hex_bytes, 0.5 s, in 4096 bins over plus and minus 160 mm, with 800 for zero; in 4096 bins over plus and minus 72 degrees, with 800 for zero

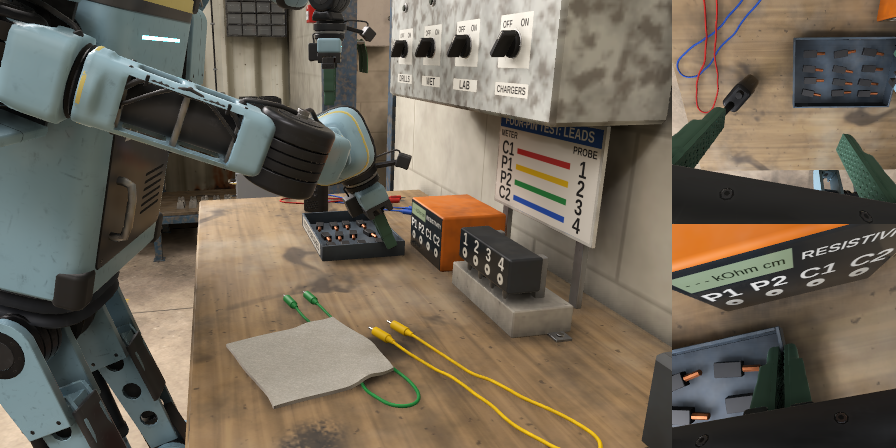R 99 331 1021, 41 91 9, 21 0 -98, 4. L -13 83 1262, 0 100 0, -3 0 -100, 110. Base. Camera 363, 0 28 96, 100 0 0

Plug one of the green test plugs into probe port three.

6FE70B788800800800FFF800800800800800800000800800800
